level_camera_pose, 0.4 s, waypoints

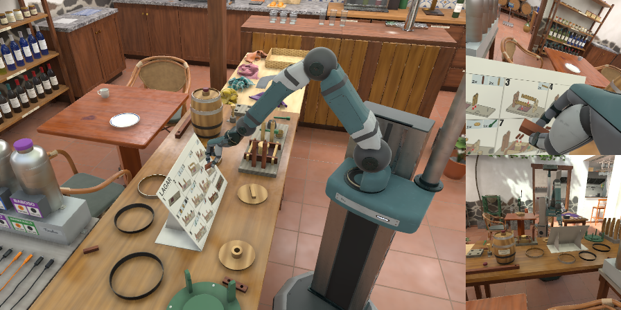R -84 822 1116, -24 95 -22, -67 0 74, 1, tips 16 36 124, 17 59 125, 7 45 62. Base. Camera 1049, 0 57 82, 100 0 0
R479705529476595478433500574001t500500500i500500500m500500500 B500500500

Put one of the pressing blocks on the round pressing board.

R479705529476595478434500575000t502516495i502484494 B577491365
